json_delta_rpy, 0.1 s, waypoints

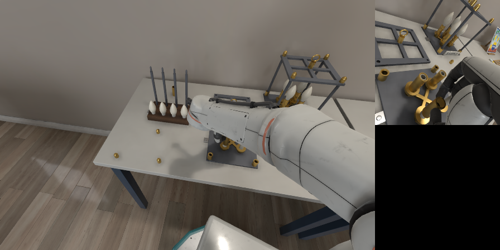R 465 229 908, 6 -5 -100, 83 -55 8, 9, tips 24 44 154, 25 85 156, 9 64 89, -14 61 79, -31 60 72. Base. Head 27 49. Camera 10 192 1487, 58 29 -76, 45 -89 0

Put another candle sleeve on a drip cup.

{"arm": {"position": {"x": -0.5, "y": 0.0, "z": -14.4}, "rotation": {"roll": 0.1, "pitch": -0.1, "yaw": 0.0}, "grip": 0.00, "thumb": {"thumb_x": 0.6, "thumb_y": 7.3, "thumb_z": -2.5}, "index": {"index_x": 0.9, "index_y": -6.9, "index_z": -3.6}, "middle": {"middle_x": 0.0, "middle_y": -0.6, "middle_z": 0.9}, "ring": {"ring_x": 0.1, "ring_y": -0.2, "ring_z": 0.0}, "little": {"little_x": 0.7, "little_y": -0.4, "little_z": 0.5}}}
